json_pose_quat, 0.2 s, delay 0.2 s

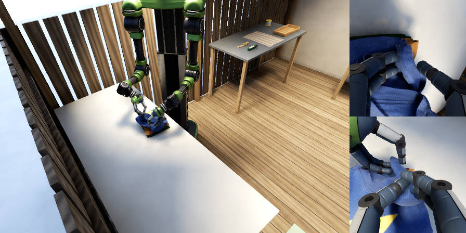R 522 -85 147, 66 50 -56, 66 -75 10, 0, tips 0 -5 146, 12 -2 145, -12 7 149. L 566 -5 86, 31 -44 -85, 61 -60 53, 28, tips 0 23 145, 12 -22 147, -12 -22 147. Base. Camera 1595 446 1134, -72 -20 -66, -22 97 -5
{"right": {"position": [0.522, -0.085, 0.147], "rotation": [0.124, -0.819, -0.332, -0.451], "gripper": 0.000, "thumb": [0.000, -0.005, 0.146], "index": [0.012, -0.002, 0.145], "middle": [-0.012, 0.007, 0.149]}, "left": {"position": [0.566, -0.005, 0.086], "rotation": [0.270, 0.891, 0.359, 0.063], "gripper": 0.028, "thumb": [0.000, 0.023, 0.145], "index": [0.012, -0.022, 0.147], "middle": [-0.012, -0.022, 0.147]}, "base": [0.000, 0.000, 0.000]}

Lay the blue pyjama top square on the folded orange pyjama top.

{"right": {"thumb": [0.000, 0.021, 0.130], "index": [0.012, -0.017, 0.136], "middle": [-0.012, -0.019, 0.136]}, "left": {"position": [0.582, 0.028, 0.102], "rotation": [0.221, 0.901, 0.369, 0.049], "gripper": 0.027, "thumb": [0.000, 0.022, 0.145], "index": [0.012, -0.021, 0.147], "middle": [-0.012, -0.021, 0.147]}}
